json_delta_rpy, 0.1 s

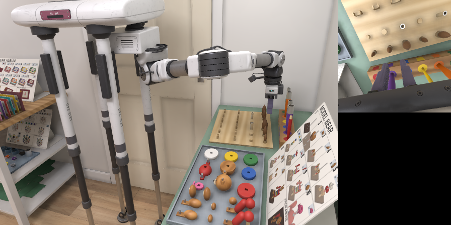R 723 118 135, 1 1 -100, 1 100 1, 25. Base. Camera 685 -1002 615, -33 85 -41, 94 33 -6

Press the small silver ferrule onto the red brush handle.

{"arm": {"position": {"x": -15.0, "y": 9.0, "z": -13.8}, "grip": 0.22}}
